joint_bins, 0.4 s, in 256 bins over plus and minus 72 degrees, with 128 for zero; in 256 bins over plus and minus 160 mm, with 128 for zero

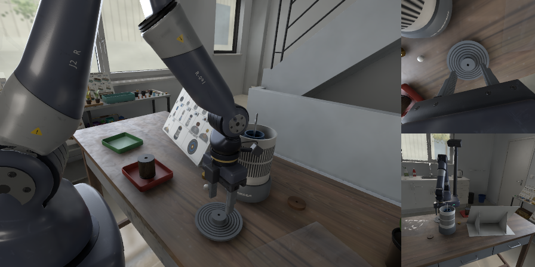R joints 16 34 108 0 38 -10, 408 -100 75, -1 0 -100, -10 -99 0, 57. Torso joints 570. Base. Camera 104 -372 438, 59 70 -40, 77 -64 3

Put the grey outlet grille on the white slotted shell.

128 129 129 128 126 128 132 128 128 128 128
